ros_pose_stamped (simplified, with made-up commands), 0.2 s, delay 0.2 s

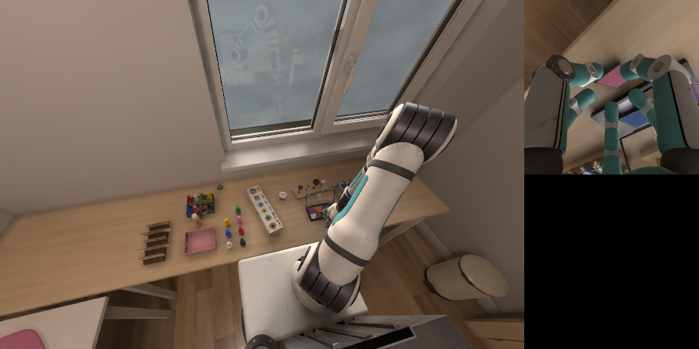R 309 -266 52, 0 0 -100, 100 -7 0, 41, tips 0 -28 147, 28 -9 146, 17 24 147, -17 23 147, -28 -9 147. Base. Camera 16 168 908, 62 -14 -77, -21 -98 0
pose: {position: {x: 0.3085, y: -0.2657, z: 0.0516}, orientation: {x: -0.732, y: -0.681, z: -0.002, w: 0.000}}
gripper: {position: 0.0415}
thumb: {thumb_x: 0.0000, thumb_y: -0.0283, thumb_z: 0.1470}
index: {index_x: 0.0277, index_y: -0.0092, index_z: 0.1463}
middle: {middle_x: 0.0169, middle_y: 0.0236, middle_z: 0.1468}
ring: {ring_x: -0.0170, ring_y: 0.0234, ring_z: 0.1466}
little: {little_x: -0.0275, little_y: -0.0090, little_z: 0.1468}
base: {forward: 0.0000, left: 0.0000, turn_left: 0.000}

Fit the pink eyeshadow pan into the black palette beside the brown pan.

pose: {position: {x: 0.3106, y: -0.2664, z: 0.0505}, orientation: {x: -0.866, y: -0.500, z: -0.002, w: 0.001}}
gripper: {position: 0.0372}
thumb: {thumb_x: 0.0000, thumb_y: -0.0264, thumb_z: 0.1469}
index: {index_x: 0.0258, index_y: -0.0086, index_z: 0.1458}
middle: {middle_x: 0.0164, middle_y: 0.0218, middle_z: 0.1467}
ring: {ring_x: -0.0155, ring_y: 0.0218, ring_z: 0.1465}
little: {little_x: -0.0257, little_y: -0.0088, little_z: 0.1467}
